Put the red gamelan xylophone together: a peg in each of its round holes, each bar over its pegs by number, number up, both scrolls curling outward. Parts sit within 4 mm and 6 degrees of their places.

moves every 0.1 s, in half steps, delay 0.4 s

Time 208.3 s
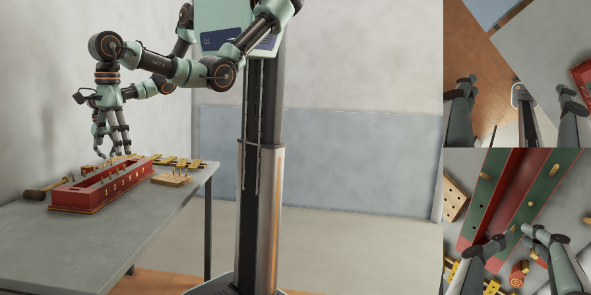C511 R377581613518598499408516465012t500485644i512515647m488515646e434501649 L430538459500600500436500577126t500575645i512426647m488426647e494493504

R507530506
R507536506
R507540506
R507546506
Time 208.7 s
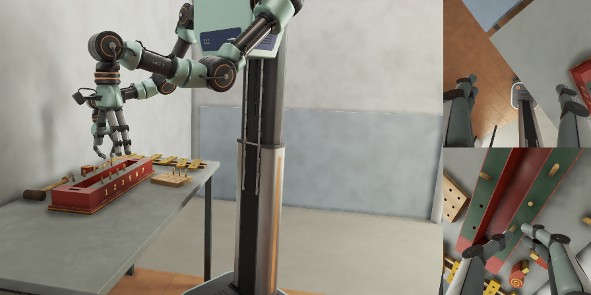C511 R377581613518598499408517465013t500484646i512515647m488515646e433501649 L430538459500600500436500577126t500575645i512426647m488426647e494493504

R507544504
R507540504
Rt500494503
hold
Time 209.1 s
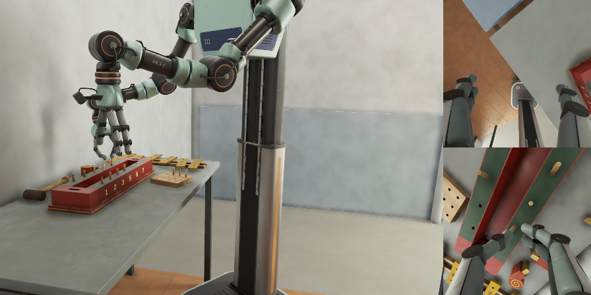C511 R377582614518598499408517465013t500484645i512515647m488515646e433502648 L430538459500600500436500577126t500575645i512426647m488426647e494493504

hold
hold
R505518504
R505506504
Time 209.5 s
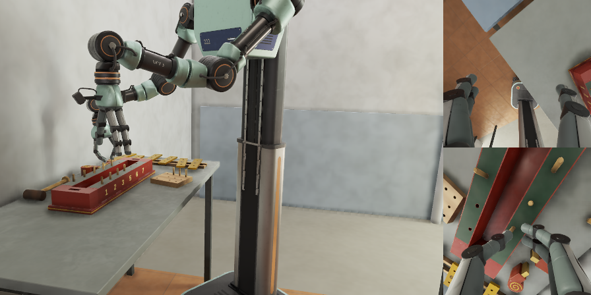C511 R377584614518598499408517465013t500484645i512515647m488515646e433502647 L430538459500600500436500577126t500575645i512426647m488426647e494493504

R504496501t500495503
R506486502
R508470502499498502500
R514460502t500501499
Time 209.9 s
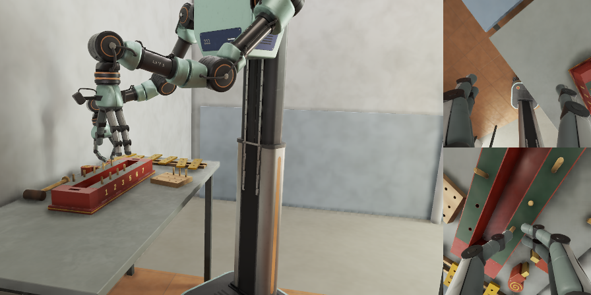C511 R376584614518598499408517465014t500483646i512515647m488515646e434502648 L430538459500600500436500577126t500575645i512426647m488426647e494493504

R541466508498494506500t500504498
R574480518496490507500t500504498
R598490523495486509500
R606496523495486509500
